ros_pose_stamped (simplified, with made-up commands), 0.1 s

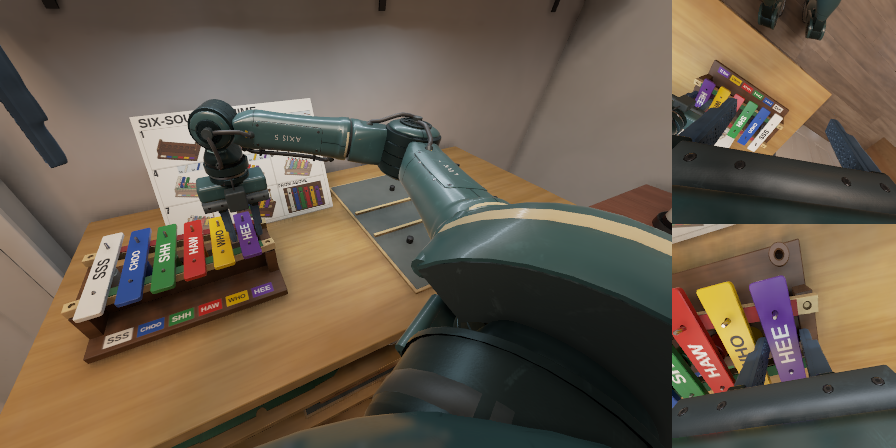R 489 -245 102, -1 0 -100, -41 -91 1, 38. L 352 -2 369, 0 0 -100, 0 100 0, 110. Base. Head -48 38. Camera 87 -64 440, 52 -59 -62, -75 -67 0
right_pose: {position: {x: 0.4893, y: -0.2454, z: 0.1025}, orientation: {x: 0.978, y: -0.207, z: -0.005, w: 0.003}}
right_gripper: {position: 0.0384}
left_pose: {position: {x: 0.3525, y: -0.0017, z: 0.3693}, orientation: {x: 0.000, y: 1.000, z: 0.000, w: 0.000}}
left_gripper: {position: 0.1100}
base: {forward: 0.0000, left: 0.0000, turn_left: 0.000}
head: {pan: -0.842, tilt: 0.670}

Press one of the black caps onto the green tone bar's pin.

right_pose: {position: {x: 0.4893, y: -0.2454, z: 0.1125}, orientation: {x: 0.978, y: -0.207, z: -0.005, w: 0.003}}
left_pose: {position: {x: 0.3527, y: -0.0015, z: 0.3693}, orientation: {x: 0.000, y: 1.000, z: 0.000, w: 0.000}}
base: {forward: -0.0001, left: -0.0001, turn_left: 0.000}
head: {pan: -0.840, tilt: 0.669}
